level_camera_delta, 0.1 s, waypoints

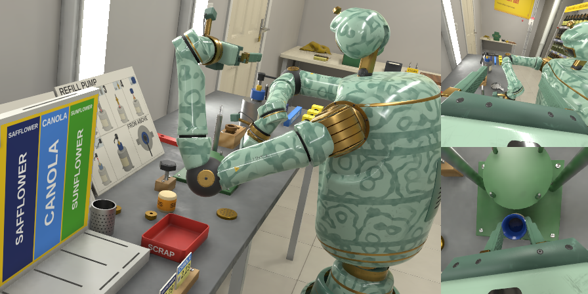R 126 594 1580, -43 90 3, 7 0 100, 43. L 78 221 1440, 55 7 83, 83 4 -55, 110. Base. Camera 639, 5 32 95, 99 -15 0

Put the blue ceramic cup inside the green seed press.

R499500500500501499526 L500500500 B500499500
